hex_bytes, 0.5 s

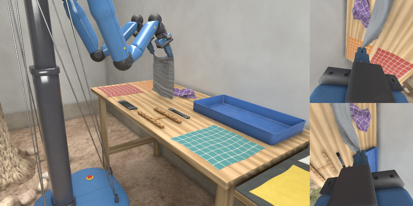R 94 166 1388, 42 87 27, 72 -50 49, 2. L -16 165 1554, 42 86 28, -72 50 -47, 2. Base. Camera 478, 0 32 95, 100 -1 0

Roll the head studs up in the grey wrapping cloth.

7FB9B973578380083FF1680463B7468817FB810FFF800800800
